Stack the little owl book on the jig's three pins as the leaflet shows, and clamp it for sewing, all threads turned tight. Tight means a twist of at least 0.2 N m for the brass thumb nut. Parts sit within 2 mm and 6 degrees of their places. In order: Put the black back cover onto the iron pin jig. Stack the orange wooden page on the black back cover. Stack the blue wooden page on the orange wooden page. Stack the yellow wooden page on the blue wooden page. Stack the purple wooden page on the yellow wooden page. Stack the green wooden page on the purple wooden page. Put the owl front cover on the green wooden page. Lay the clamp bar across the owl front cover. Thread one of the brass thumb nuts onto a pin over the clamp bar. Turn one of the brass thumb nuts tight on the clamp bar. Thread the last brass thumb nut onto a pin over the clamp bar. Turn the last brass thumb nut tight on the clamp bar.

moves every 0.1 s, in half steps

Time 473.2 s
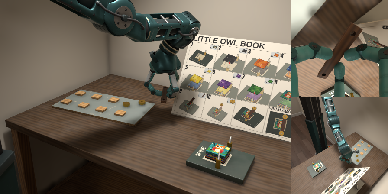C523 R523597481511599504599489492021t500478636i515509636m485509636e482526439

R586486447507468480500i499497498m501497499
R573490453504466480500i499497498m501497498
R561492460503464481500t500505497i499497498m500497498
R549492471500464484500i499497499m500497499
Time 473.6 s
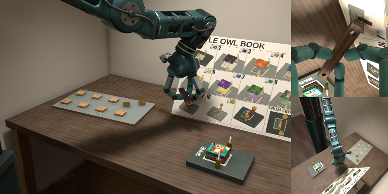C523 R538595472522597512596477516021t500478636i515509635m485509635e487523434

R538494475499464486500i500497499m500497499
R527494481496462489500i500497499m500497500
R517496486495462490500i500497498m500497499
R512496492494462492500i500497498m500497499
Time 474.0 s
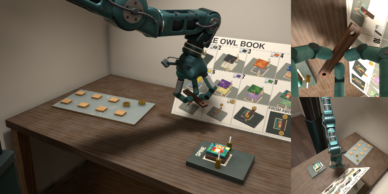C523 R543594469525595516586470542021t500478636i515509635m485509636e489522433

R508498494495462493500t500504498i497498498m503498498
R504498495494462495500
R500500494491464495500
R497502492489464498500
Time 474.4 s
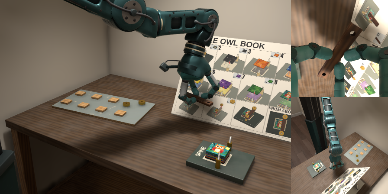C523 R544593468524595518572470562021t500478636i515509635m485509635e488522433

R496504489489464501500
R496502486489462501500
R495504482489462501500
R494506476486464504500
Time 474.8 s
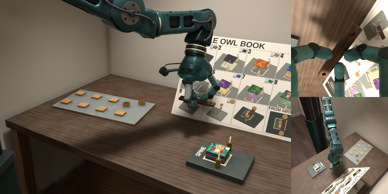C523 R543594465519597517553476581021t500478636i515509635m485508635e487523434

R494506471486466507500
R492506467485466508500
R490508462485466508500
R490508462486464509500
